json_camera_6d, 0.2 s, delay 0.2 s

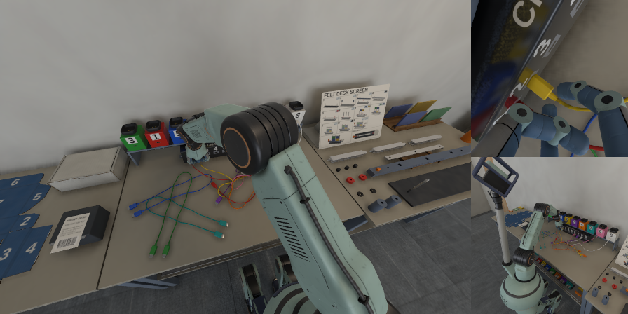R -183 7 781, -11 39 91, 27 90 -36, 26, tips 0 28 102, 15 9 147, -15 9 147. Base. Camera 644, 0 -66 -75
{"arm": {"position": [-0.183, 0.007, 0.781], "rotation": [0.958, -0.206, 0.199, 0.267, 0.896, -0.356], "gripper": 0.026, "thumb": [0.000, 0.028, 0.102], "index": [0.015, 0.009, 0.147], "middle": [-0.015, 0.009, 0.147]}, "base": [0.000, 0.000, 0.000]}

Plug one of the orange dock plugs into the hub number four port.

{"arm": {"position": [-0.113, -0.005, 0.747], "rotation": [0.997, -0.047, 0.058, 0.065, 0.927, -0.369], "gripper": 0.026, "thumb": [0.000, 0.028, 0.102], "index": [0.015, 0.009, 0.147], "middle": [-0.015, 0.009, 0.147]}, "base": [0.000, 0.000, 0.000]}
